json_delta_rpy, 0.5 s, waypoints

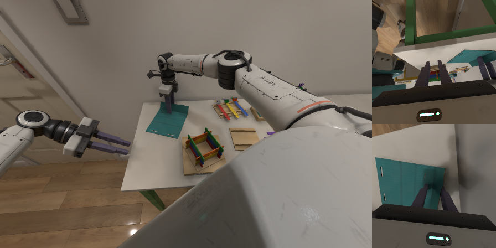R 627 -288 14, 0 2 -100, 63 -78 -2, 40. L 479 0 61, -41 -67 -62, 86 -52 0, 26. Base. Head -35 48. Camera 133 -45 487, 55 -39 -74, -58 -82 0

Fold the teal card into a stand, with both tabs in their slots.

{"right": {"position": {"x": 0.0, "y": -0.9, "z": -4.0}, "rotation": {"roll": -8.6, "pitch": -6.8, "yaw": 0.5}, "grip": 0.23}, "left": {"position": {"x": 0.9, "y": -0.2, "z": -0.7}, "rotation": {"roll": 0.1, "pitch": 0.1, "yaw": 0.0}}, "base": {"forward": 0.2, "left": 0.0, "turn_left": -0.1}}
